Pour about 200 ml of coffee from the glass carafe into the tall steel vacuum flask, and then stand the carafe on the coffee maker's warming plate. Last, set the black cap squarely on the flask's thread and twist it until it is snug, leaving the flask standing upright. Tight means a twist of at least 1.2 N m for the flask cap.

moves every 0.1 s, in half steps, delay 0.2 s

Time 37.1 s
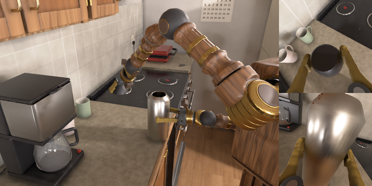C524 R523628472408508537537500593099e650631443 L476604500460572557582500557073e529512411

L609466420496468501500
L611474426496474501500
L611486430498482501500
L614498438e562484514
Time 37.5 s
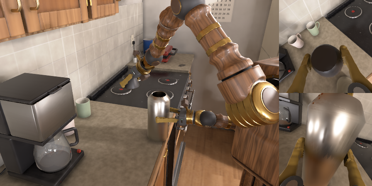C524 R523628472408508537537500593099e650631443 L492594488448571548568500574073e542499405

L610508445500494500500
L601516451
L580518463
L558518473497500499500
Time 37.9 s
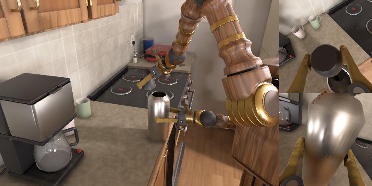C524 R523628472408508537538500593099e650631443 L508592479445570545563500577073e551494403

L532512484
hold
L506502494
hold
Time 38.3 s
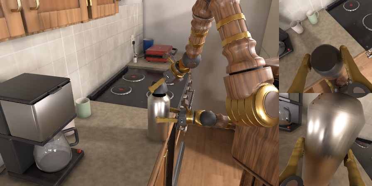C524 R523628472408508537538500593099e650631443 L519595475445570544563500578073e555493403

hold
hold
hold
L502500493
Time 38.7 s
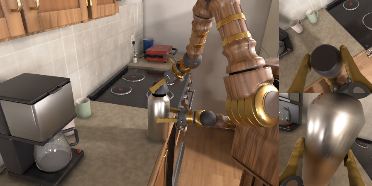C524 R523628472408508537538500593099e650631443 L520595475445571544563500578073e556493403

hold
hold
hold
L502504495
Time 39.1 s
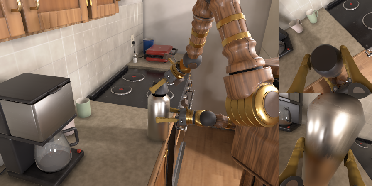C524 R523628472408508537538500593099e650631443 L520595474445571544563500578073e555493403

L502508495499500498500
L502514495
L502516495
L502516495502500499500
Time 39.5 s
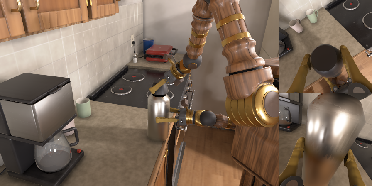C524 R523628472408508537538500593099e650631443 L520596474445571544563500578073e555493403

L502512495
L502508495
hold
hold
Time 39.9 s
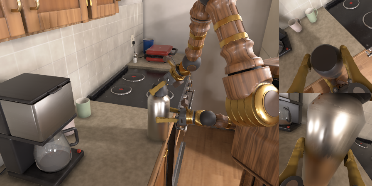C524 R523628472408508538538500593099e650631443 L520598474445571544563500578073e553494404

R503496497500492500500
R503496497500484500500
R503496497500470500500
R501496497501462502500
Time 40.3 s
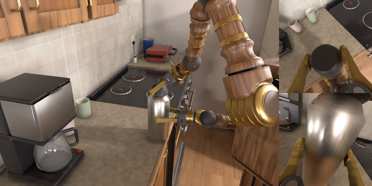C524 R523628472407509536536500593099e651630447 L520598474445571544563500578073e553494405

R501496497501454502500
R501496497501452502500
R501496497501452502500
R501496497501454502500
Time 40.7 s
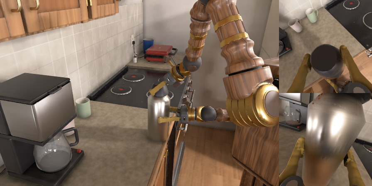C524 R523628472401509514514500599099e655621464 L520598474445571544563500578073e553494404

R501496497500462500500
R501496497502470499500
R501496497502482499500
hold
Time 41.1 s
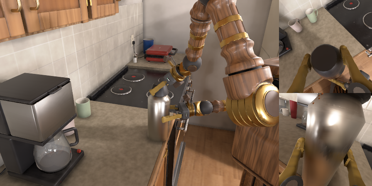C524 R523628472401508489489500599099e654609475 L520598474445571544563500578073e553494404

R502496495
hold
hold
L502504495499500498526
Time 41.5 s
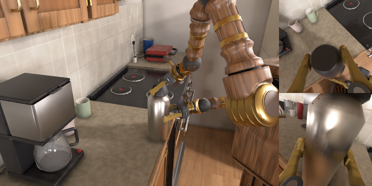C524 R523628473402508484484500599099e653607476 L520598475445571544563500578073e553494404

L502502495500500500500
L502500495
L502496493500500500500
L504498492495500493500
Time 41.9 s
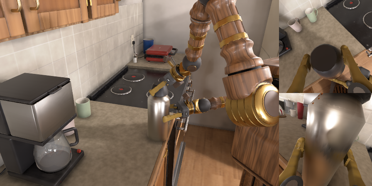C524 R523628472402509483483500599099e653607477 L520598475445571544563500578094e553494405

L505502490489498487500
L505504492482500479500
L506504494477500472500
L507504495478500468500
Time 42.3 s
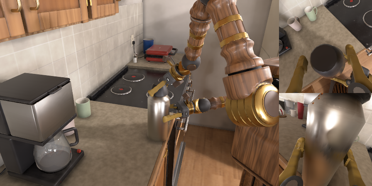C524 R523628472402509483483500599099e653607477 L520598474448575541562500578099e554493404

L508504493476500468500
L507506491475502466500
L509506488473502467500
L509504488475502466500
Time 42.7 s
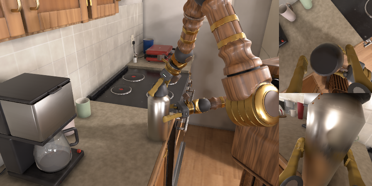C524 R523628472402509483483500599099e653607477 L520599474461587531562500578099e547494401

L509504490475500466500
L509502490475500466500
L509502490473500467500
L507500491477502472500
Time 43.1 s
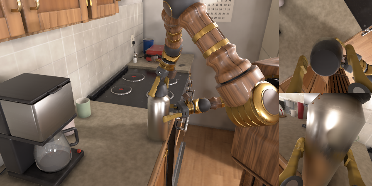C524 R523628472402509483483500599099e653607477 L521600473482597515562500578099e526504397

L506500494483496476500
L504500494490474484500
L504498494495446493500
L502498495499418498500e527508545
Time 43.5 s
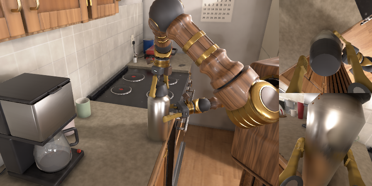C524 R523628472402509483483500599099e653607477 L522601472498600502561500579099e520511399

L503498497500398500500
L501498497500388500500e526508544
L501496496501386502500e514516539
L501496496501386502500e502524535
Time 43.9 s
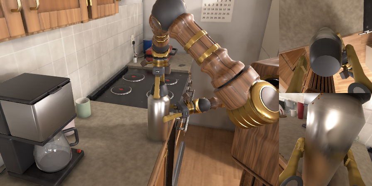C524 R523628472402509483483500599099e653607477 L522601472500600500516500599099e525507401

L502498495500386500500e494528532
L502498495500386500500
L502498495500388500500
L502498495501402502500
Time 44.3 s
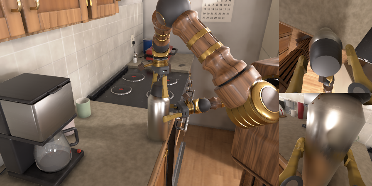C524 R523628472402509483483500599099e653607477 L522601472500600500449500586099e526507401

L503498497501420502500
L502498495500450500500
L501498496500476500500
hold
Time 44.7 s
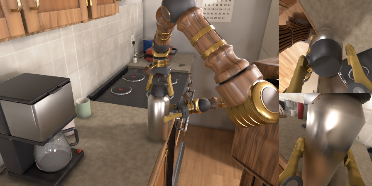C524 R523628472402509483483500599099e653607476 L522601472500600500411500545099e531504403

L501498496500498500460
L502496495500500500460
L502498495500500500460
L502498495500500500460
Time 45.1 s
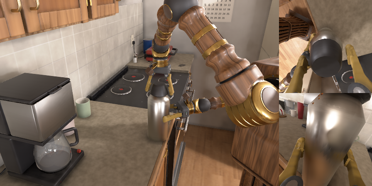C524 R523628472402509483483500599099e653607476 L522601472500600500408500539089e531504404

L504498494500500500490
L502498495500500500490
L502498495500502500490
R502496495500500500500
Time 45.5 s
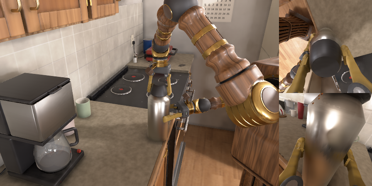C524 R523628472402508483483500599099e653607476 L522601472500600500408500539078e531504403

hold
hold
hold
hold
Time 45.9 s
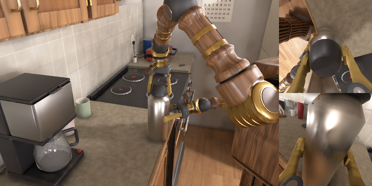C524 R523628472402509483483500599099e653607476 L522601472500600500408500540078e531504403

L504498494500526500500
L504500494500556500500
L504502494500590500500
L502502495500612500500
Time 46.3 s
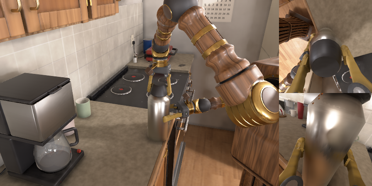C524 R523628472402508483483500599099e653607476 L522601472500600500412500547078e530505403

L502504495500624500500
L502504495500628500500
L502506495500628500500
L504506494500628500500
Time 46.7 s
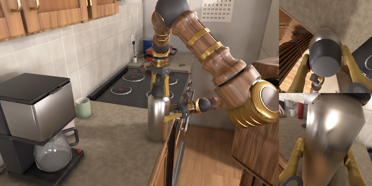C524 R523628472402508483483500599099e653607476 L522601472500600500459500591078e523509401

L504508494499630498500
L504508494499630498500
L504510494499630498500
L504510492499630498500
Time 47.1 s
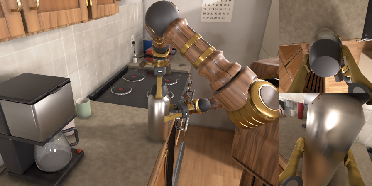C524 R523628472402508483483500599099e653607476 L522601473499600500534500594078e516515399

L504512492499630498500
L504514492499630498500
L504514492499628498500
L504516492499628498500
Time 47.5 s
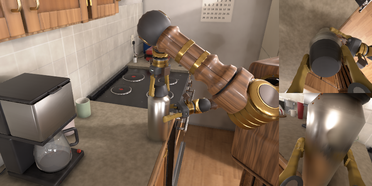C524 R523628472402509483483500599099e653607477 L522601473499600500590501543078e511520397

L504516492497630499500
R502496495 L504516492498630501500
L504516492498630501500
L504518492498630501500
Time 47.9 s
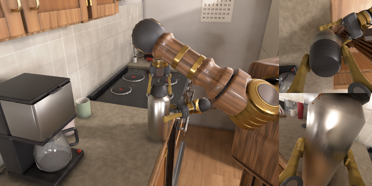C524 R523628472402509483483500599099e653607477 L522601473499600501597501477078e508524397

L502518493498630501500
L502518493498630501500
R501496496 L502518493498630501500
R498496494 L504516492498630501500
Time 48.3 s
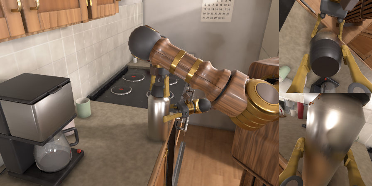C524 R523628472402509483483500599099e653607477 L522601473500600501544501410078e505529396

L504516492498630501500
R495496493 L504516492498630501500
R494496494 L504516492497630499500
R493496492 L504516494497626499500
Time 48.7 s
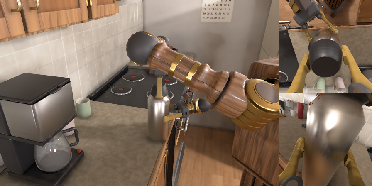C524 R523628473402509483483500599099e653607476 L522601473499600501468500405078e504533396

L504516494497612499500
L504516494497594499500
L504516494498574501500
R493496492 L504516494498564501500
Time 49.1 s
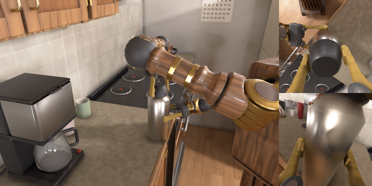C524 R523628473402509483483500599099e653607476 L522602473500600501418500443078e503535396

L506516494498558501500
L505516492498550501500
L505516492498538501500
hold
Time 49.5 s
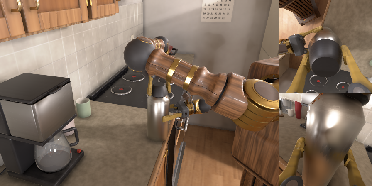C524 R523628473401509487487500599099e653609475 L522602473500600501403500478078e502536396

hold
L509516495497514499500
hold
hold
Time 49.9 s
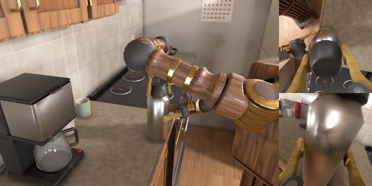C524 R523628473401509487487500599098e653609475 L522602472499600501401499485078e502536395

hold
hold
hold
hold
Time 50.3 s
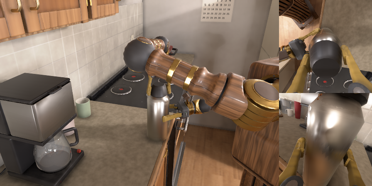C524 R523628473401509487487500599098e653609475 L522602472499600501401499486078e502536396

hold
hold
R497498492501494502510 L506508494499506498500
R504498494501498502500 L504502494500500500520
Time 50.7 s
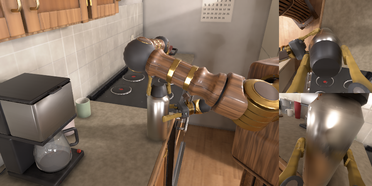C524 R523628473401509487487500599098e653609475 L522602472499600501401499486078e502536396

R509502495 L502500495
R516502496502500499500
R527502499
R539502501 L502496495
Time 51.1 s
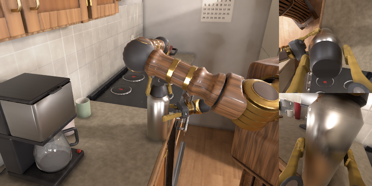C524 R523628473401508487487500599100e654609475 L522602472499600501401499486098e502536395

R555502504 L501492496
R566502506 L501484496
R575500507 L502468495
R577498506 L503452497
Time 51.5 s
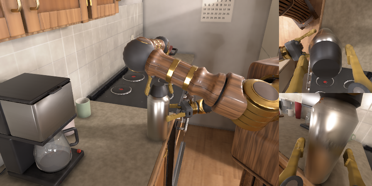C524 R530628474401508487487500599100e662610478 L522601472499600501401499486098e502536395

R565500504 L503432497
R547500502 L503418497
R527500499 L502424495
L502440495
